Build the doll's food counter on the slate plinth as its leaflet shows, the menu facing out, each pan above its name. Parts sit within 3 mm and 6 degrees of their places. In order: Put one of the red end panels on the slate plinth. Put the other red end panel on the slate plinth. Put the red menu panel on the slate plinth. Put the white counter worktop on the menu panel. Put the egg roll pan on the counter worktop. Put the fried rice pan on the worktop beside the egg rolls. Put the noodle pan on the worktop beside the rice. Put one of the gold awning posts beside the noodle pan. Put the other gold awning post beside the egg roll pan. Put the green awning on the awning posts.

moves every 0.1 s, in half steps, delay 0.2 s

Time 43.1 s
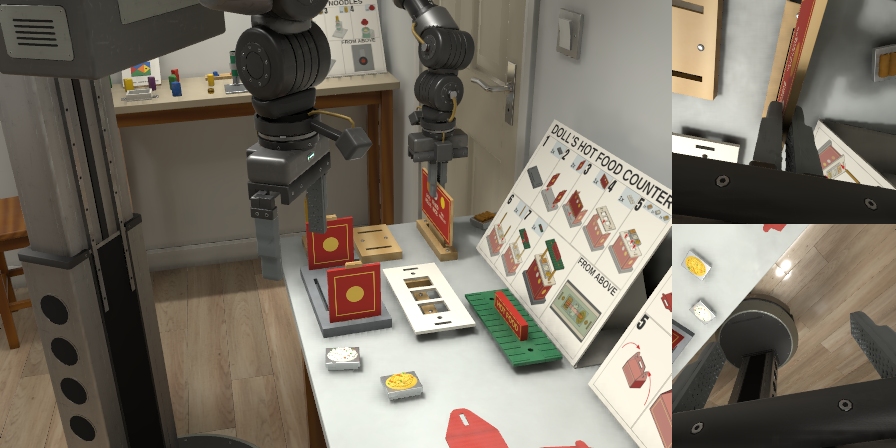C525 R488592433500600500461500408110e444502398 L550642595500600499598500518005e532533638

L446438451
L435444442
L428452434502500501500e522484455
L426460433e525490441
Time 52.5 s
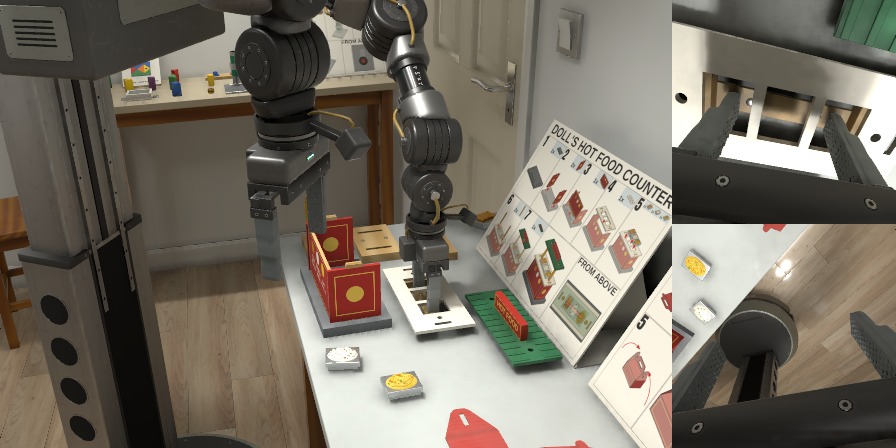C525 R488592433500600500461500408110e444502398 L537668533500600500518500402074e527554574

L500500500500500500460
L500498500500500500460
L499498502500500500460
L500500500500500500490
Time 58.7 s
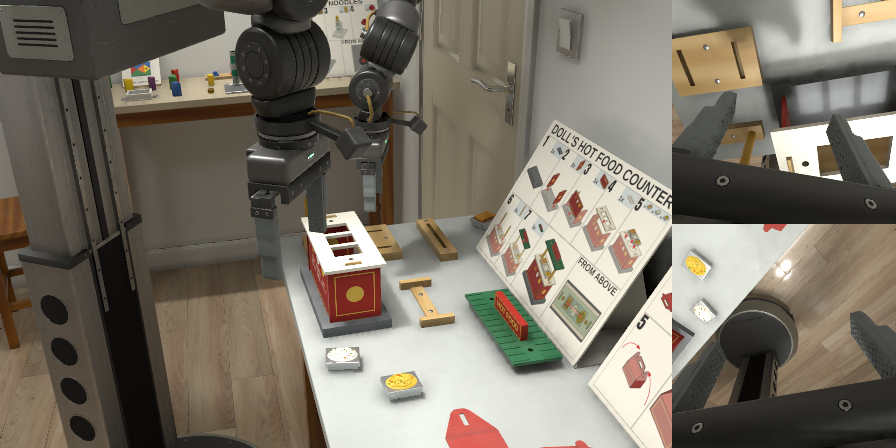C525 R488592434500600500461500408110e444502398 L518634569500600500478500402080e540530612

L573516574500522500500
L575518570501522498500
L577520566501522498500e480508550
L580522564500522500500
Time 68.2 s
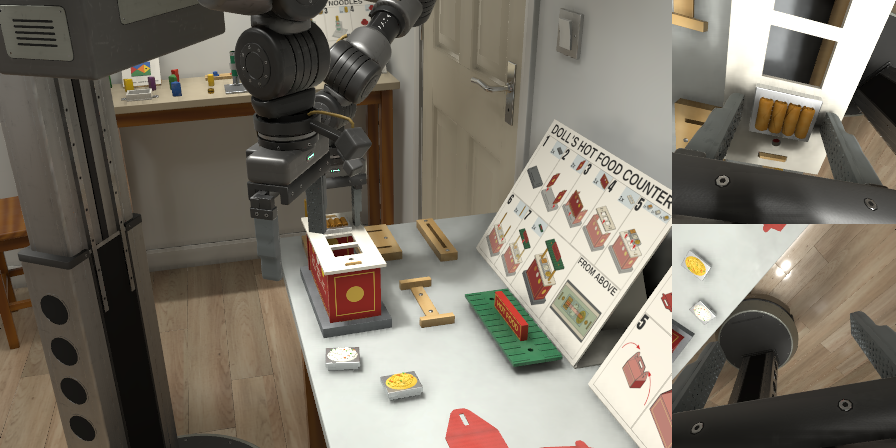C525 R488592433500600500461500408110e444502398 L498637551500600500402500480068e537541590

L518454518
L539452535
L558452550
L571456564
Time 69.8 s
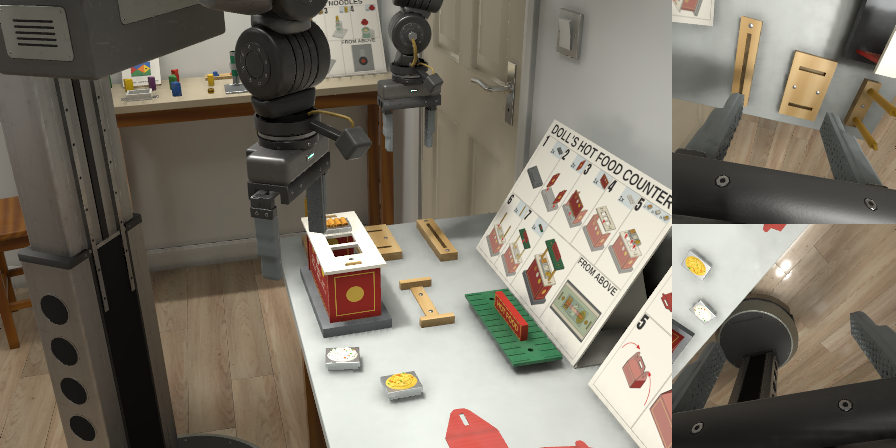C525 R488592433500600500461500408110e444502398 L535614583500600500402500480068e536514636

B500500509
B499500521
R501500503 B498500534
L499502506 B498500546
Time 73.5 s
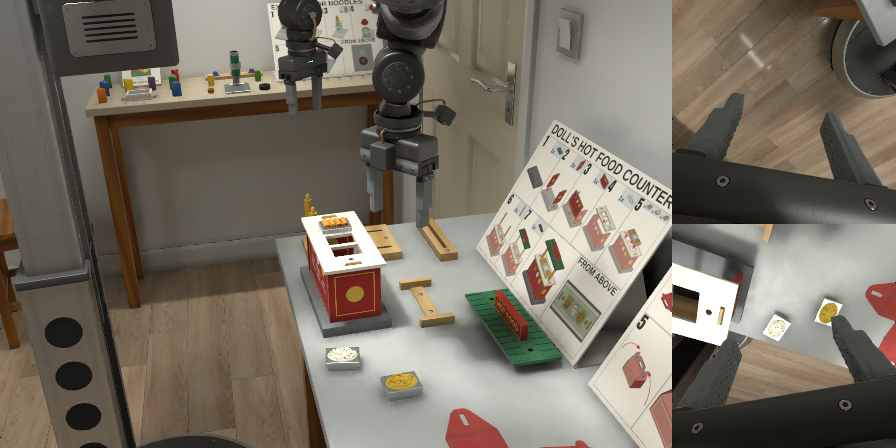C525 R520616498500600500574500433080e519518446 L483614653500600500434500425068e453514696

R451586478500464500500
R452584479501464498500
R455578483501466498500
R461574483500466500500
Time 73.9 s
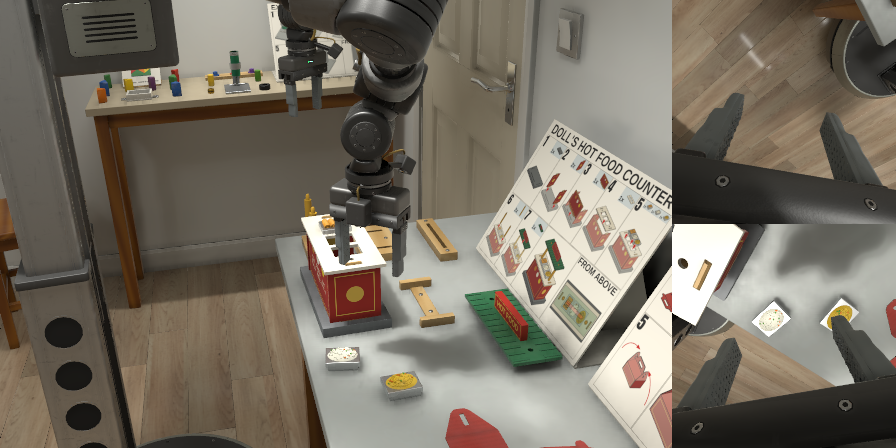C525 R509635494500600499590500456080e515531444 L483614653500600500434500425068e453514696

R467568486500464500500
R474560489502464501500
R483548494502466501500
R489538495501470498500
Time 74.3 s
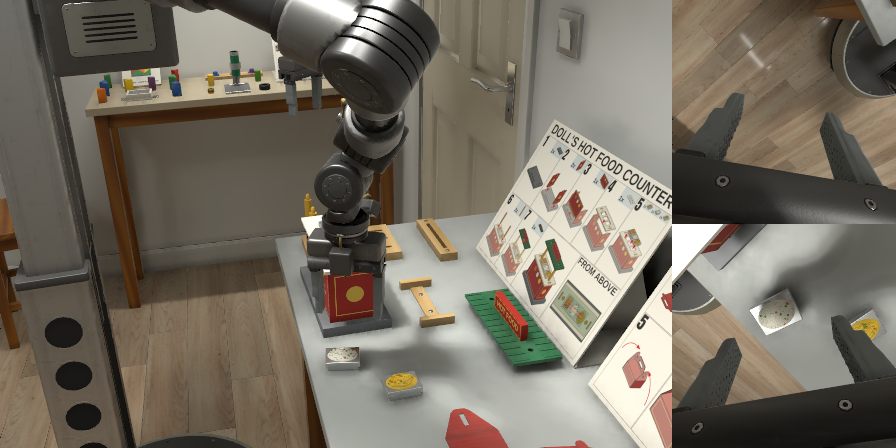C525 R501651490500600499598500481080e512542444 L483614653500600500434500425068e453514696

R495520497501482498500
hold
R500500500
hold
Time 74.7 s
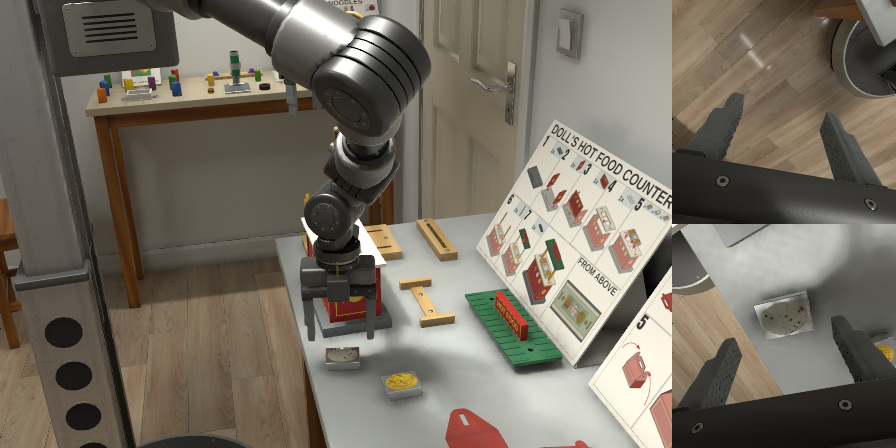C525 R499658490500600500600500499080e510545444 L483614653500600500434500425068e453514696

R499502502
R501514503
R503528504
R501534503e489528508
R502532501e482532500
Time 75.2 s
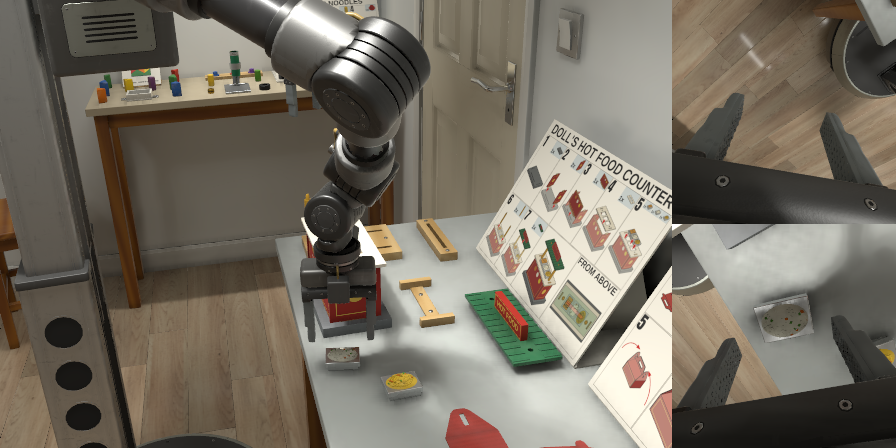C525 R499659490500600500600500499080e510546445 L483614653500600500434500425068e453514696

R499530497e484528501
R499526497e491520505
R499514502500502500500e497510505
hold
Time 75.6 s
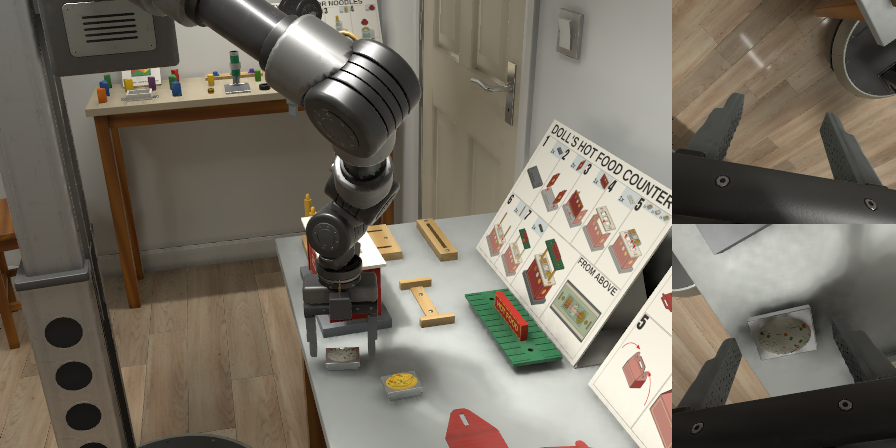C525 R499667490500600500600500499080e507553446 L483614653500600500434500425068e453514696

R500500500500500500500
R500500500500500500460
R500500500500500500460
R500500500500500500460
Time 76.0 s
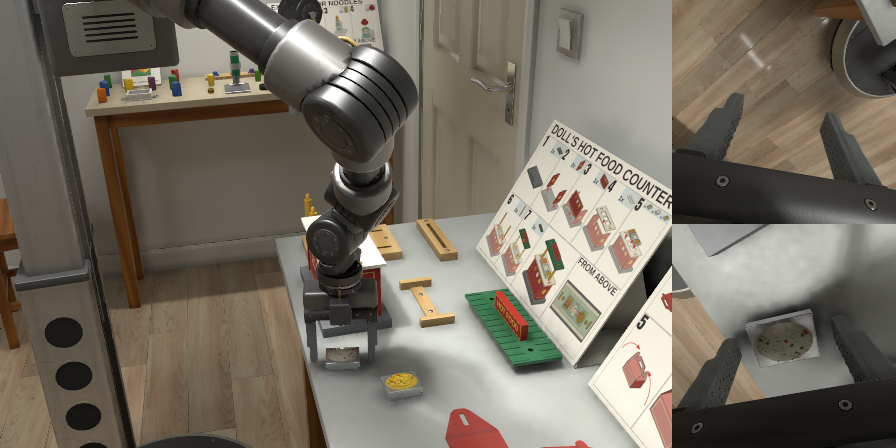C525 R499668490500600500600500498080e507553446 L483614653500600500434500425068e453514696

R500500500500500500460
R500498500500500500460
R500498500500500500490
R500500500500500500490
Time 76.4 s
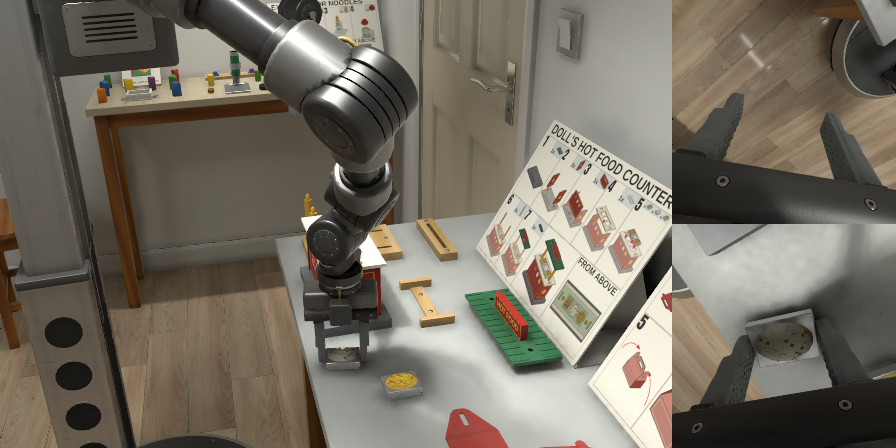C525 R499668490500600500600500498054e507553446 L483614653500600500434500425068e453514696

R500500500500500500490
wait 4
R500484500
R500468500
R500454500
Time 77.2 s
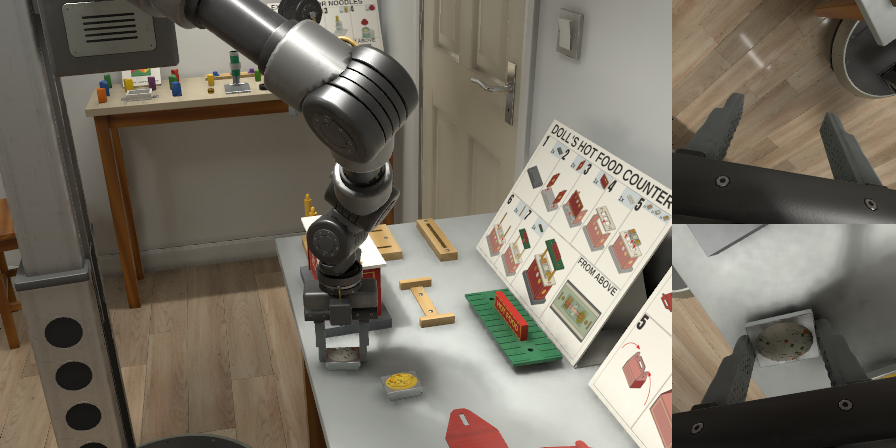C525 R499667490500600500600500498053e507552446 L483614653500600500434500425068e453514696

R498444499
R498424504500498500500
R499410511500494500500e521446494
R502406528499494502500
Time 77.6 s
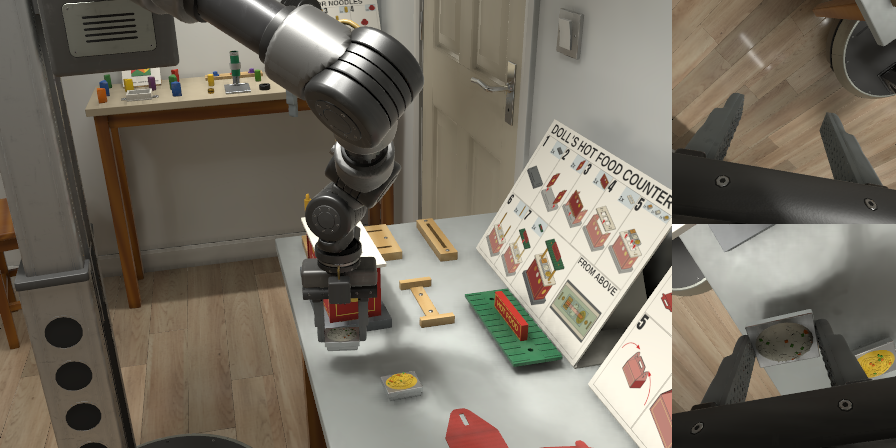C525 R499657490500600500600500498053e508548443 L483614653500600500434500425068e453514696

R502412546499492502500
R501424563497492501500
R501434576497492501500
R502448588500492500500e548474597
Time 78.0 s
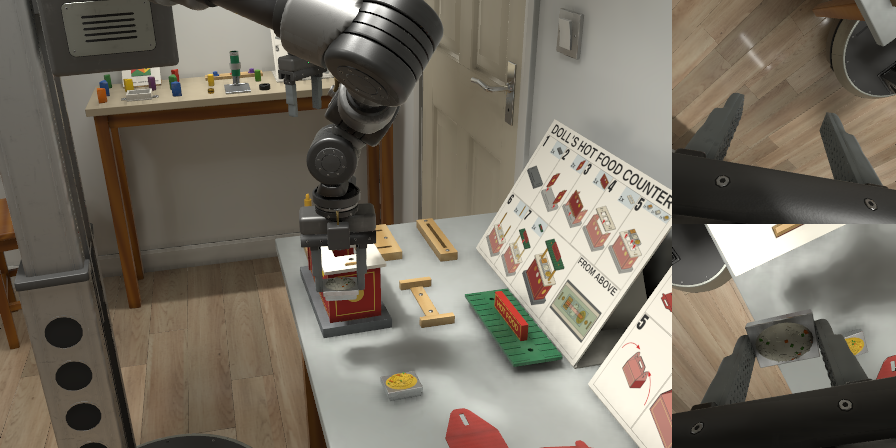C525 R499635499500600500600500504053e516535448 L483614653500600500434500425068e453514696

R503460595500490500500e543478608
R501474598500490500500e534486612
R502484601500492500500
R502500597500490500500
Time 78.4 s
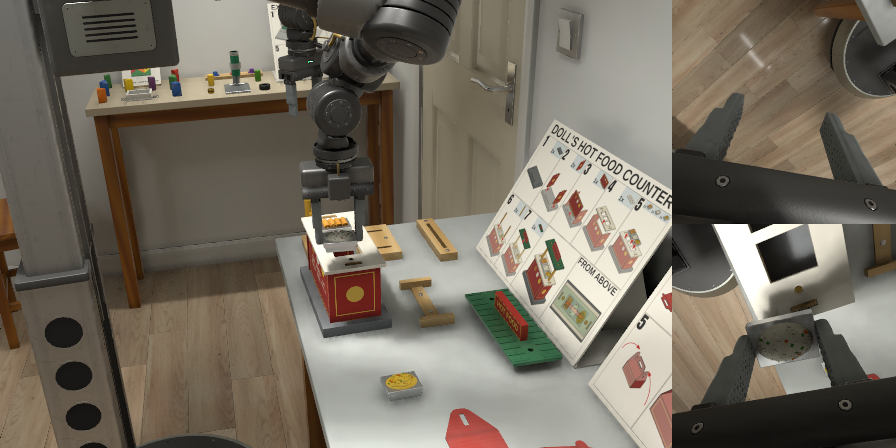C525 R500627516500600500599500510053e524531465 L483614653500600500434500425068e453514696

R501512589500490500500
R500524564500490500500
R500532540502490501500
R500538518
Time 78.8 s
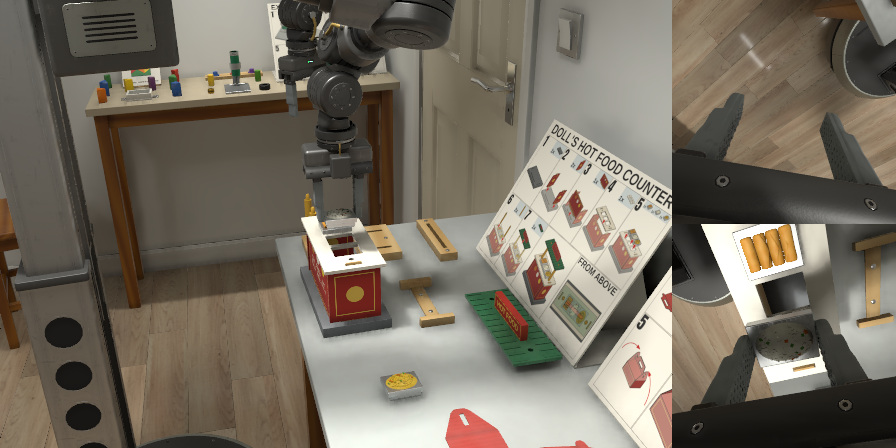C525 R500628536500600499599500517053e527532487 L483614653500600500434500425068e453514696

R501536503501498498500
R501520498
hold
hold
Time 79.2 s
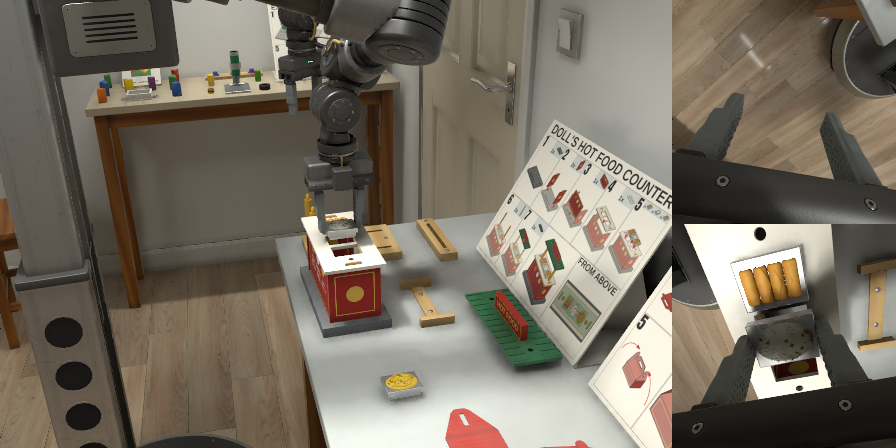C525 R500635540500600500598500521053e525538492 L483614653500600500434500425068e453514696

hold
R500502500
R500504500
R500506500
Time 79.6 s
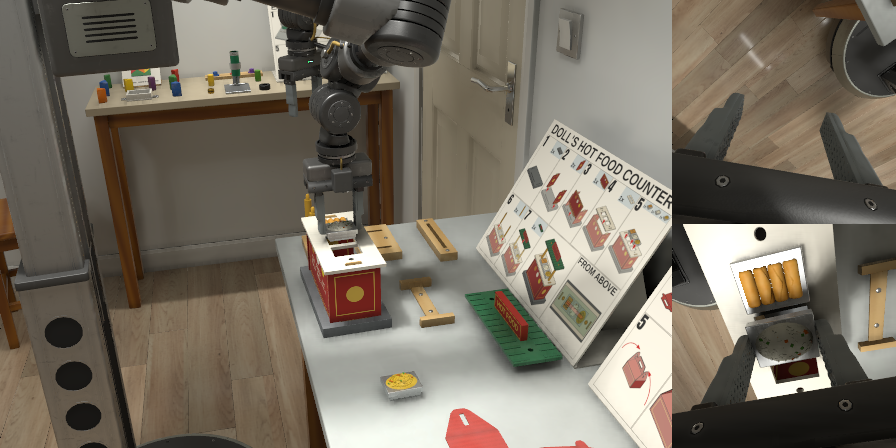C525 R500635540500600500598500521053e525539492 L483614653500600500434500425068e453514696

R500508500
R500510500
R500512500
R498512499
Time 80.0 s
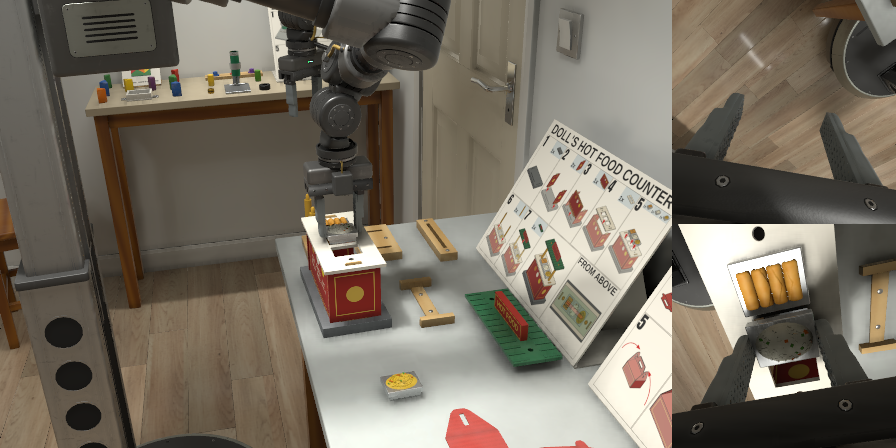C525 R500637540500600500598500521053e524540492 L483614653500600500434500425068e453514696

R498510499
R500504500
hold
hold
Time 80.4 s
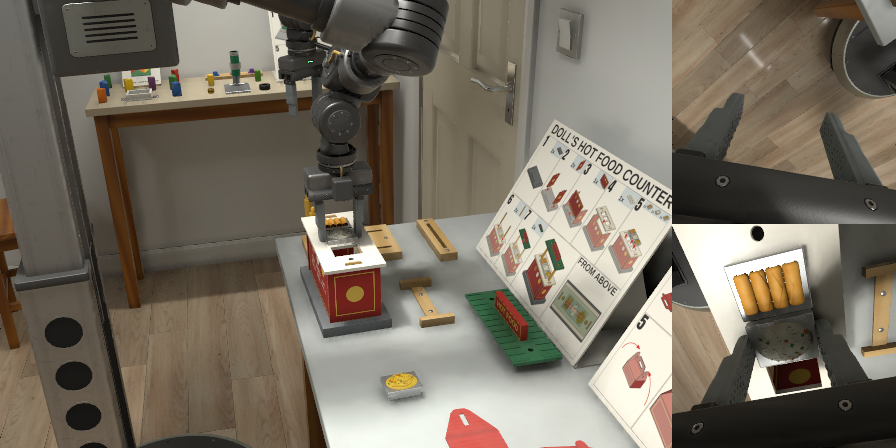C525 R500639540500600500598500521053e524541492 L483614653500600500434500425068e453514696

R500500500500500500515
hold
hold
hold
R500492500
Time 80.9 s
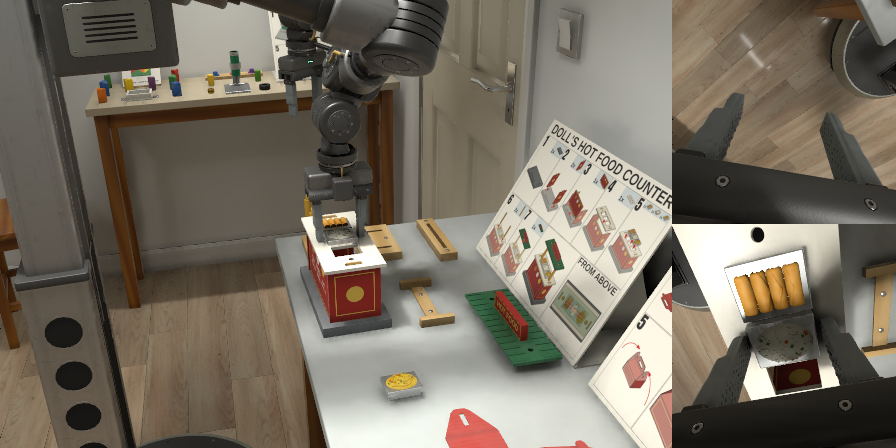C525 R500639540500600500598500521068e524541492 L483614653500600500434500425068e453514696

R500478500e507478504
R502466492500500500512
R505464476
R514470453
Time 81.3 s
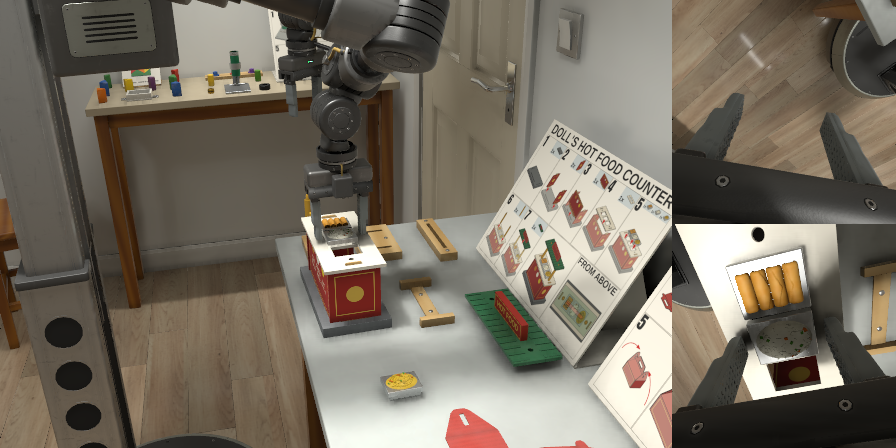C525 R500637540500600500598500521068e525539492 L483614653500600500434500425068e453514696

R523484426
R529498405
R529510394
R529520394500502500500e477492388
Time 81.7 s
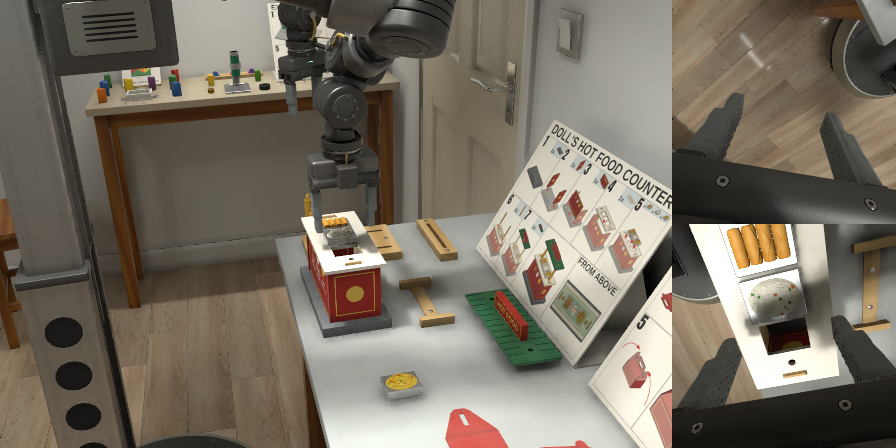C525 R503631531500600500598500521080e526534482 L483614653500600500434500425068e453514696

R529528396e470494394
R530530399e463498402
R530534399e458502408
R529540400e459500420
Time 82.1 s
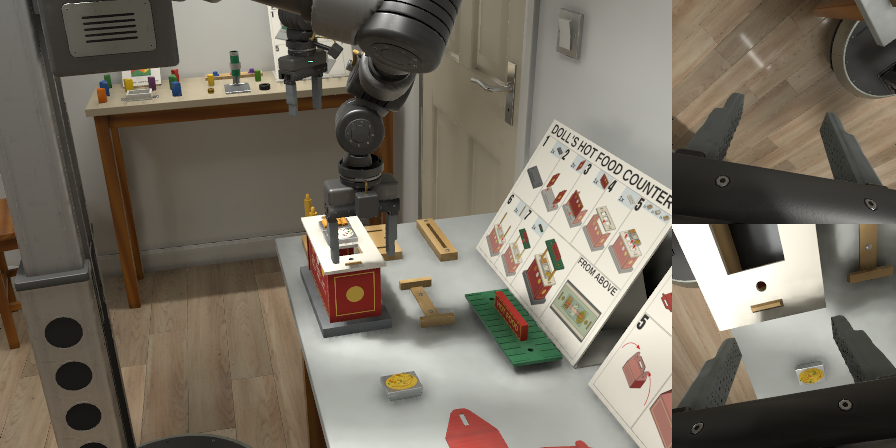C525 R510636505500600500598500520080e519532452 L483614653500600500434500425068e453514696

R529548400
R528552407
R526558415
R519556434
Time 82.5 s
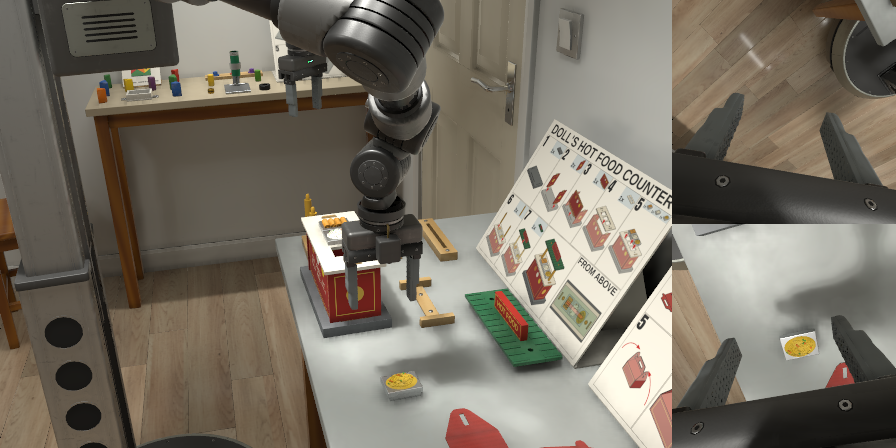C525 R517645484500600500598500520080e510534437 L483614653500600500434500425068e453514696

R510548461
R506534483
R503516495
hold
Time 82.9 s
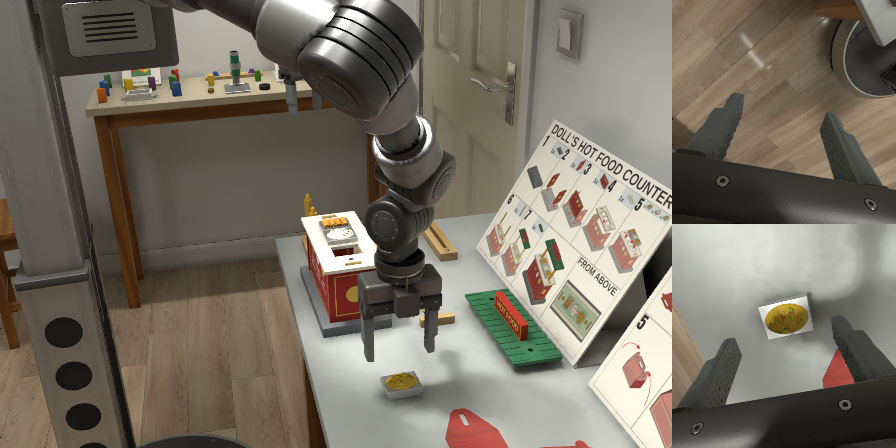C525 R520656472500600500598501520080e507538435 L483614653500600500434500425068e453514696

hold
R499514502
R501528503
R499534502
